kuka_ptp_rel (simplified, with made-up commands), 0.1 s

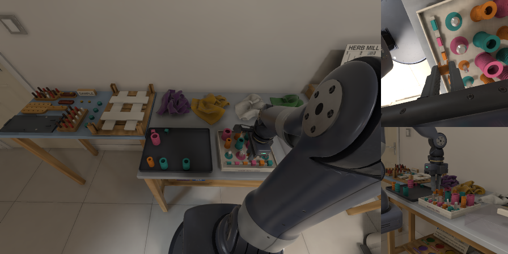R joints 18 13 116 0 50 -108, 341 -92 908, 1 0 -100, 100 -2 1, 18. Torso joints 451. Base. Head 0 50. Camera 17 153 1472, 64 0 -77, 0 -100 0

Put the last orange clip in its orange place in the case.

PTP_REL {A1 -0.06, A2 1.96, A3 0.75, A4 0.02, A5 -2.72, A6 0.03}
GRIP(12.5)
